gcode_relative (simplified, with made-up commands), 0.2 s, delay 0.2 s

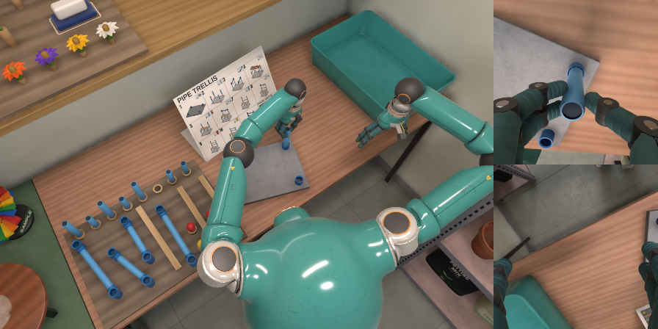R 375 -342 1098, 0 0 -100, 0 100 0, 126, tips 0 -75 146, 12 74 147, -12 74 147. L 554 -78 957, -1 3 -100, 42 -91 -3, 16, tips 0 17 145, 12 -16 146, -12 -17 146. Base. Camera -183 181 2093, 48 -6 -88, -17 -98 -3

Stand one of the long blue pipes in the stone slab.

T2 G91 G1 X0.0 Y0.2 Z14.1 A0.0 B0.0 C0.0 S34.4
T2 M100 (thumb) 0.0 6.8 0.0
T2 M100 (index) 0.0 -5.6 -0.1
T2 M100 (middle) 0.0 -4.7 0.0
